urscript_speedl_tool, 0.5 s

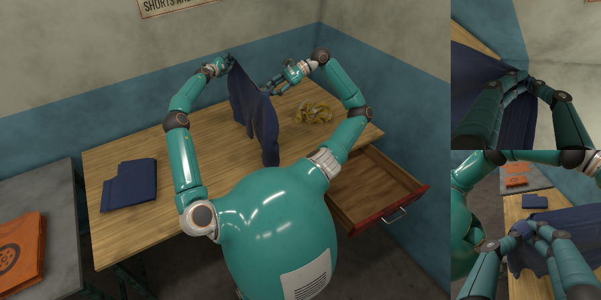R 124 613 865, -85 48 -23, -25 1 97, 0, tips 0 -2 143, 12 7 148, -12 -1 145. L -22 612 1144, 52 18 84, 13 -98 13, 0, tips 0 8 146, 12 -4 148, -12 -4 147. Base. Camera 1871, -6 73 68, 100 8 0

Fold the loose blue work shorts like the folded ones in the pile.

speedl(in_tool([-0.025, -0.014, 0.112, 0.01, -0.09, -0.03]), a=5) # right
rq_move(255) # right
set_thumb([0.000, 0.000, 0.000]) # right
set_index([0.000, 0.000, 0.000]) # right
set_middle([0.000, 0.000, 0.000]) # right
speedl(in_tool([0.044, -0.090, -0.056, 0.10, -0.01, 0.04]), a=5) # left
rq_move(255) # left
set_thumb([0.000, 0.000, 0.000]) # left
set_index([0.000, 0.000, 0.000]) # left
set_middle([0.000, 0.000, 0.000]) # left
set_base([0.000, 0.000, 0.000])
